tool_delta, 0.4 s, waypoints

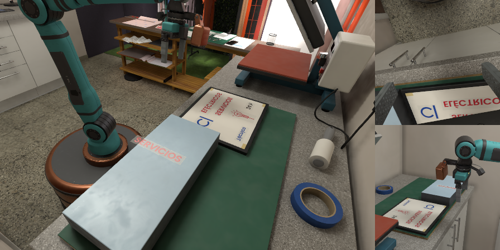R -41 287 769, -8 98 -16, 48 17 86, 110. Camera 474, 3 63 78, 100 -5 0

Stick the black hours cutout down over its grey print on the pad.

R514498498500501500500
